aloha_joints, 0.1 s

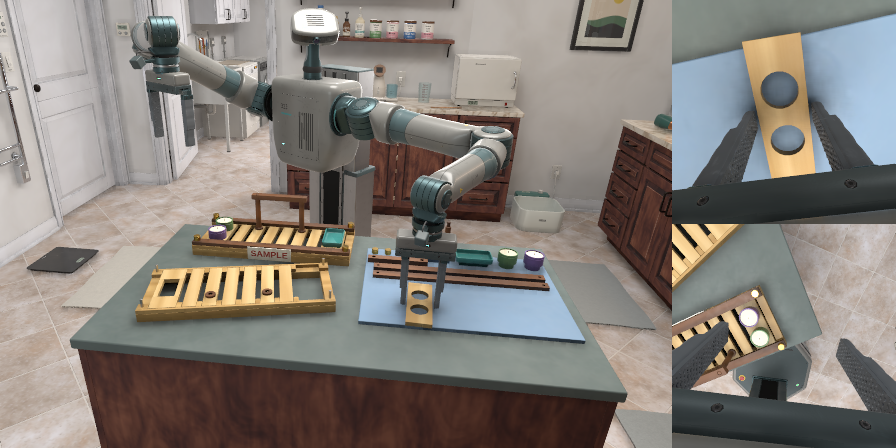R joints 119 12 -95 79 -63 96 -112, 603 1 318, 0 0 -100, 0 -100 0, 128. L joints 62 89 -68 92 89 -85 32, 450 686 24, 0 0 -100, 48 -88 0, 65. Torso joints 659. Base. Camera 1325 1126 636, -72 -57 -40, -63 78 2
[1.086, 1.550, -1.178, 1.600, 1.557, -1.478, 0.551, 0.51, 2.073, 0.213, -1.660, 1.387, -1.093, 1.679, -1.963, 1.00, 0.659, 0.000, 0.000, 0.000]

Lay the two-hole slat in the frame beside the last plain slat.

[1.086, 1.548, -1.178, 1.597, 1.558, -1.478, 0.549, 0.36, 2.073, 0.213, -1.660, 1.387, -1.093, 1.679, -1.963, 1.00, 0.659, 0.000, 0.000, 0.000]
